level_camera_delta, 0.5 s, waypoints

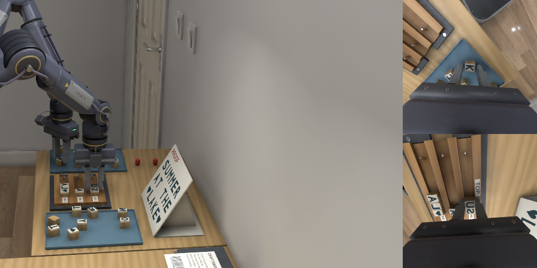R -248 762 1566, 0 100 0, 97 0 23, 23. L -382 764 1759, 0 100 0, -80 -1 60, 33. Base. Camera 796, 3 35 94, 100 -8 0

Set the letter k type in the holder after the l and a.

R500503498500500500515 L500505500500500500467 B500500500
